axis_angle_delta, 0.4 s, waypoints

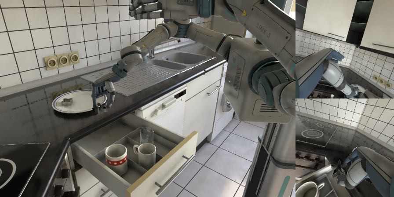R 633 59 233, 3 40 -92, 100 -6 1, 21, tips 15 17 122, 15 73 123, 7 33 70, -7 28 64, -17 31 57. L 430 141 570, 64 -64 -42, -77 -52 -37, 93, tips 15 10 122, 21 -103 119, 4 -105 123, -13 -106 119, -28 -102 98. Camera 381 744 599, 9 -90 -43, -100 -10 0

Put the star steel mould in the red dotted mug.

right position: -5.7 7.1 -1.3; rotation: -1.00 0.07 -0.01 15.8; gripper: 0.6; thumb: 0.1 1.2 -0.2; index: 0.1 -1.1 -0.1; middle: 0.0 0.0 0.0; ring: 0.0 0.0 -0.1; little: 0.1 0.0 0.1
left position: 0.0 0.0 0.0
